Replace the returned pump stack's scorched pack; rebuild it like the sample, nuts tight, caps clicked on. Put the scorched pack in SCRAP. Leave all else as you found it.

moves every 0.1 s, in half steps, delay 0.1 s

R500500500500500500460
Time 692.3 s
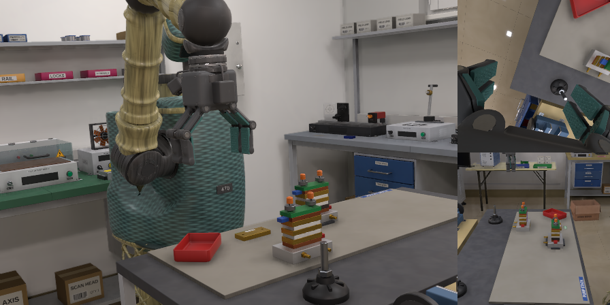C508 R491529474499600501579500562112e453440584

R505500510500496500460
R509502527500488500460
R517502551500478500460
R527504576500466500480
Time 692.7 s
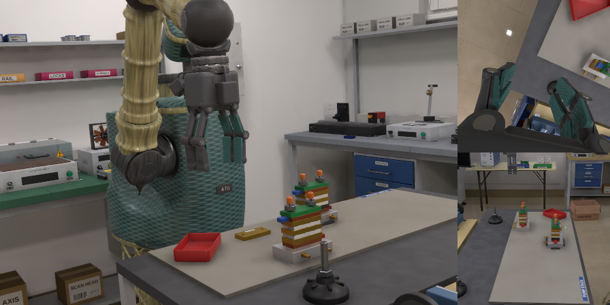C508 R492530478499600501574500567065e453439585

R534504592500460500500
R536506599500456500500
R538508599500454500500
R536508599500454500500
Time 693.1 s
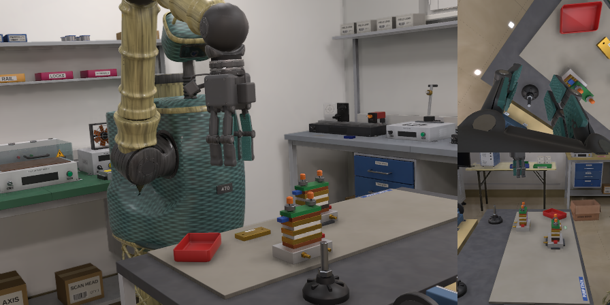C508 R499531498499600500550500587050e448433597

R538506599500456500500
R537506601503456499500
R531506584503462499500
R518504556500474500500
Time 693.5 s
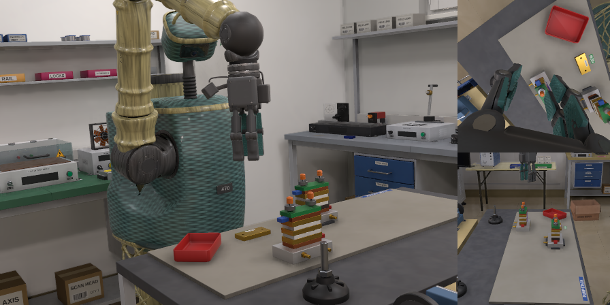C508 R508533520499600500518500598050e442428607

R514504537502482501500
R515504535503486499500e453504476
R515504535503486499500e418512446
R510504536501482498500e420514445
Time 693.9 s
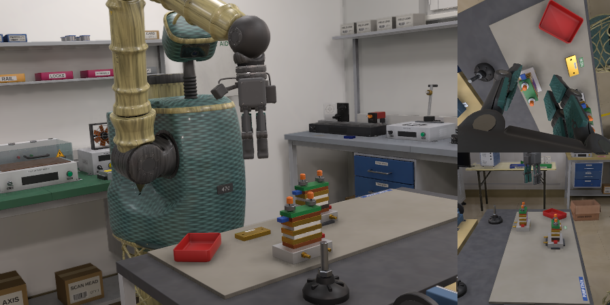C508 R511534529499600500504500600050e436428608

R521504559500472500500e429516450
R536504588500462500500e441516459
R537508601503456499500e460512475
R535510601503454499500e481506489
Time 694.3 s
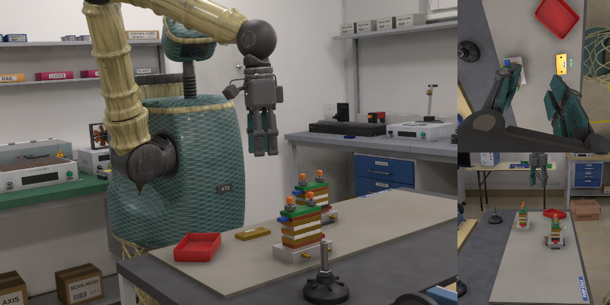C508 R516535544500600499480501598050e420431598

R537508597502456501500e483510477
R534508592502460501500e475526446
R525508571503468499500e476532433
R515506546503478499500e483528442
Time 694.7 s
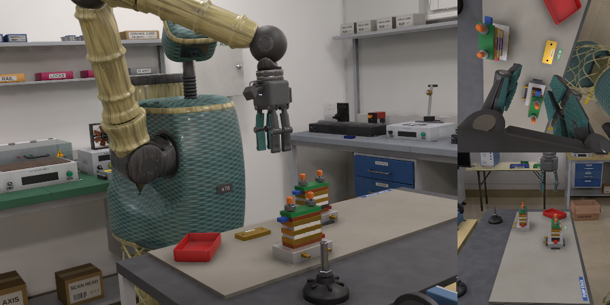C508 R524537564499600499451500587050e416434592

R510502525503488499500e492518463
Re497508484
hold
hold
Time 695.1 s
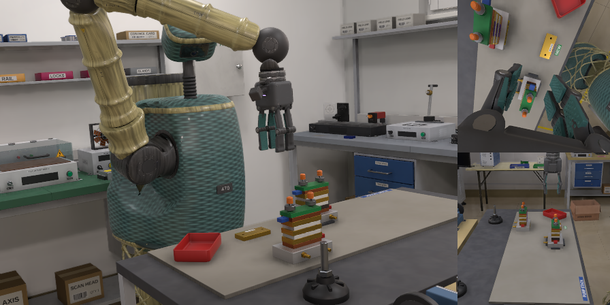C508 R525537568500600500444500583050e414437585

R512506513500500500490e507510481
R526516527e518518462
R545528540e540524451
R559534554e562514470
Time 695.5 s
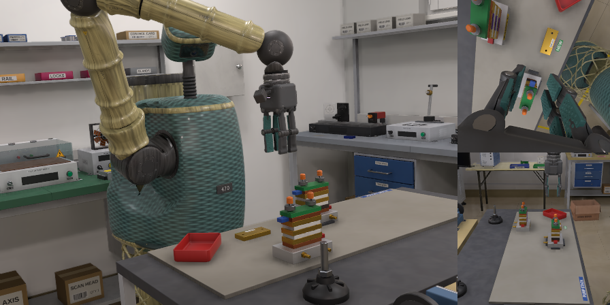C508 R529539572500600500444500583040e416439580

R565540560e580500498
R561542559500502500500e581494511
R542540541e561496508
R521536518e537500503
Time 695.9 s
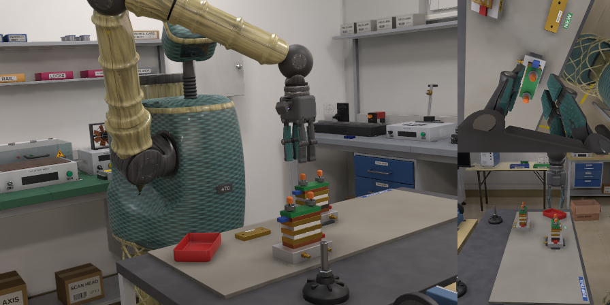C508 R542548584499600499445500583040e432440578

R506520507
R501506503
hold
hold
R508514503500500500496
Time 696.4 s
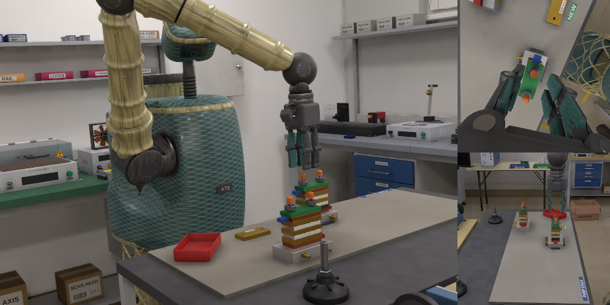C508 R544552586500600500445500583040e437440579

R512528507
R511532506
R503526503
R498514499
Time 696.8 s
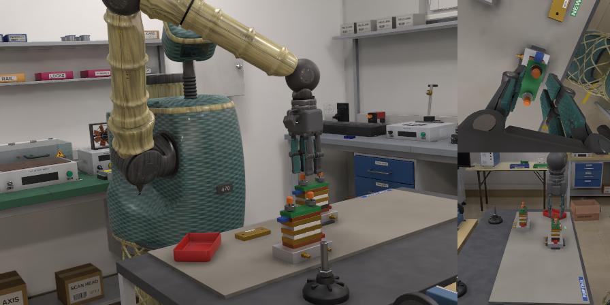C508 R546557587500600500445500583036e441441578

R500504500
hold
hold
R500500500500500500464
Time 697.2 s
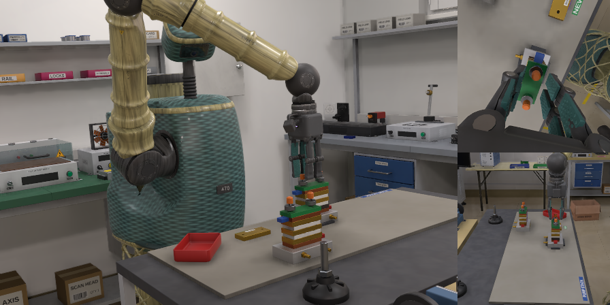C508 R545559587500600500445500583036e442441578

hold
hold
hold
hold
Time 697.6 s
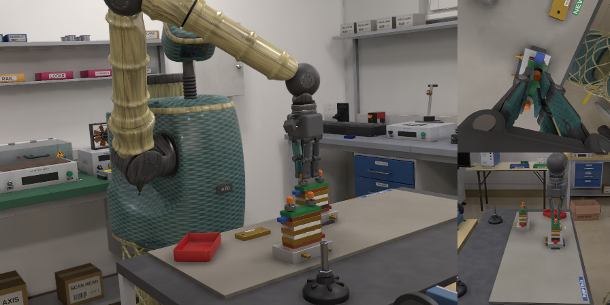C508 R546559587500600500445500583013e442441578

hold
R499490502
R499480502
R499470502
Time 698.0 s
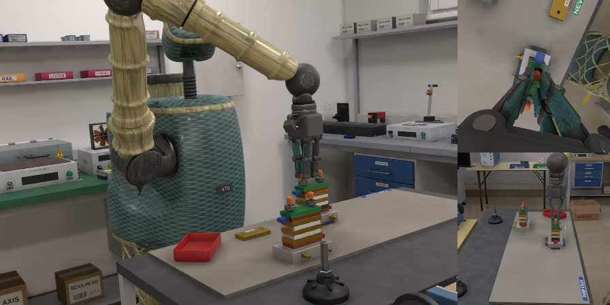C508 R546558587500600500445500583013e442441578

R499474502
R503488499
hold
hold
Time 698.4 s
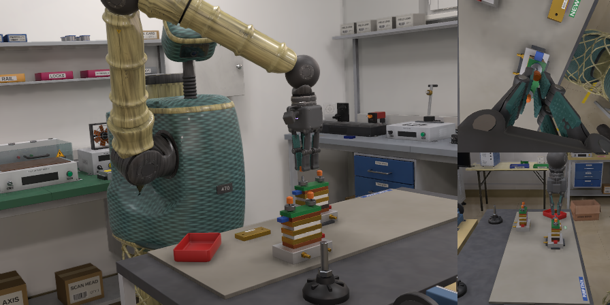C508 R546554587500600500445500583013e439440579

hold
R511490500
R526480499
R556486497
R585500495
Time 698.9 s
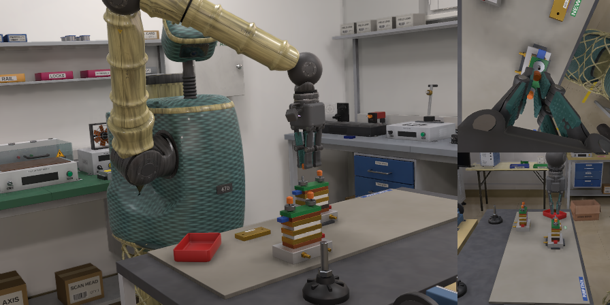C508 R548551586500600500445500583013e441440579

R598518494
R598530494
R594540494e591536489
R591548495e590540488
